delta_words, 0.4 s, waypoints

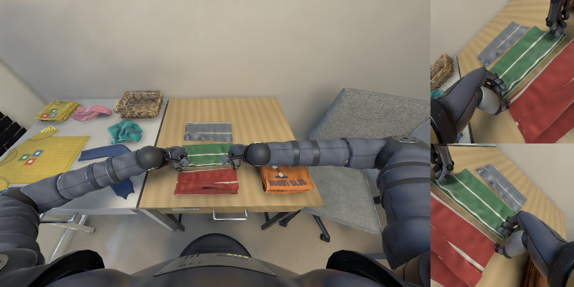R 79 571 334, -7 100 -7, -24 5 97, 29, tips 15 25 124, 21 68 125, 4 69 125, -13 69 121, -28 71 109. L -142 571 325, 8 100 -6, -21 -4 -98, 29, tips 15 -25 124, 21 -69 125, 4 -69 126, -12 -69 122, -27 -71 109. Base. Head 0 52. Camera 1407, 0 79 61, 100 0 0

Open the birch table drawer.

R right 7 up 86 near 47 tipaway 4 cw 3 tipright 4 close 1t500499500i500500500m500500500r500500500l500499500 L left 46 up 86 near 46 tipaway 3 ccw 3 tipleft 4 close 1t500500500i500500500m500500500r500500500l500500500 E499500
